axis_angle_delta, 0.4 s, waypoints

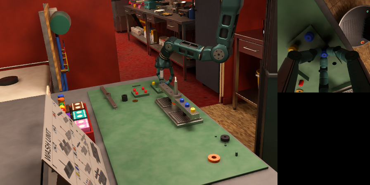R 431 -143 923, 0 0 -100, -78 62 0, 14, tips 0 -14 152, 14 8 152, -13 8 152. Base. Camera 184 1394 1487, 24 -90 -37, -97 -22 -9

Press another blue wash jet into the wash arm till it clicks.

position: 0.0 0.1 0.5; gripper: 0.0; thumb: 0.0 1.5 -0.8; index: -1.9 -1.2 -1.2; middle: 1.9 -1.2 -1.2
base: 0.0 0.0 0.0
